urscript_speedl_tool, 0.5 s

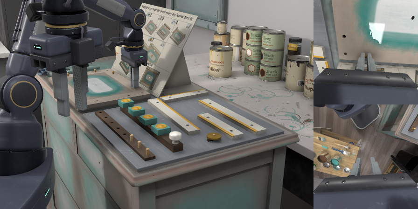R -141 243 658, -1 100 0, 62 1 78, 26. L -81 441 1405, 0 100 0, -46 0 89, 6. Base. Camera 480, 0 35 94, 100 1 0

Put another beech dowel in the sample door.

speedl(in_tool([0.000, -0.001, 0.000, 0.00, 0.00, 0.00]), a=5) # right
rq_move(194) # right
speedl(in_tool([0.001, 0.001, 0.001, 0.00, 0.00, 0.00]), a=5) # left
rq_move(208) # left
set_base([0.000, 0.000, 0.000])
